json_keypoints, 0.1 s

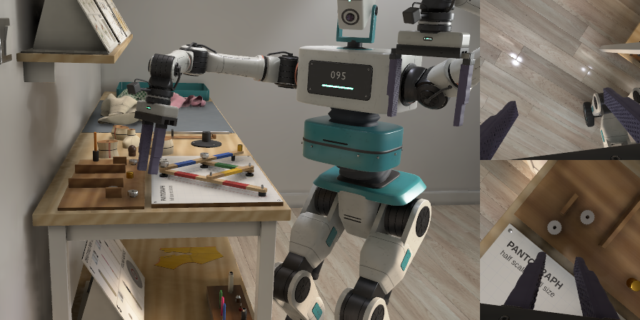R 616 -261 72, 21 0 -98, -16 -99 -3, 42. L 426 370 273, 0 0 -100, 0 -100 0, 128. Base. Camera 1542 821 452, -74 -62 -24, -65 76 3
{"right": {"points": [591.1, -261.3, 188.9, 620.9, -230.5, 72.6, 610.9, -292.0, 70.4]}, "left": {"points": [426.1, 370.1, 393.0, 426.4, 296.1, 273.0, 426.2, 444.1, 273.0]}, "base": [0.0, 0.0, 0.000]}

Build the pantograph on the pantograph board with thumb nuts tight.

{"right": {"points": [624.1, -254.1, 179.4, 655.5, -223.1, 63.6, 653.6, -285.4, 63.2]}, "left": {"points": [426.2, 370.1, 392.8, 426.4, 296.0, 272.9, 426.2, 444.0, 272.8]}, "base": [0.0, -0.1, 0.000]}
